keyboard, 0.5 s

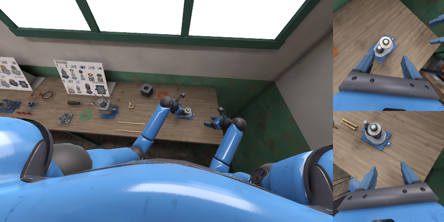R 311 735 339, -33 82 47, 82 0 58, 66. L 114 694 412, 50 81 29, 50 0 -87, 75. Base. Head 5 60. Camera 860, 0 87 50, 100 0 0

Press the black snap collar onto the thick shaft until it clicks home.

L> a17 r11 s14
